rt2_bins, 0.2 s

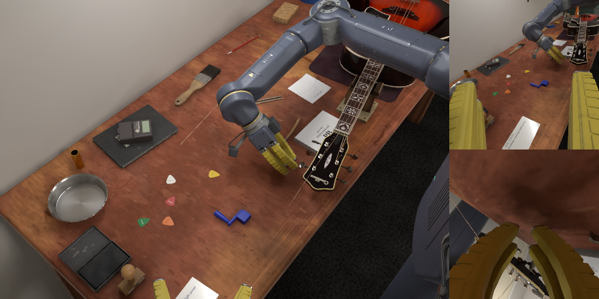R 411 -162 43, -69 2 -73, 31 -89 -32, 16. L 442 325 274, 34 -92 -18, -94 -33 -5, 110. Camera 300 581 972, 24 -60 -76, -93 -38 0

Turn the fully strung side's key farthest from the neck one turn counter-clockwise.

0 130 124 128 67 100 104 223 128 128 128 128 128 128 0
